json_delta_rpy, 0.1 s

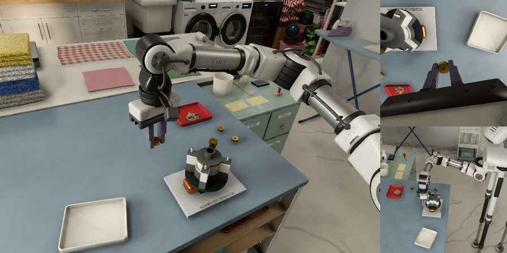R 641 314 178, 1 0 -100, -26 96 0, 23. Base. Camera 189 476 582, 70 -40 -60, -45 -89 7

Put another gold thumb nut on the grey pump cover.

{"arm": {"position": {"x": -16.0, "y": -16.6, "z": 1.0}, "rotation": {"roll": 0.1, "pitch": 0.0, "yaw": 8.5}, "grip": 0.00}}
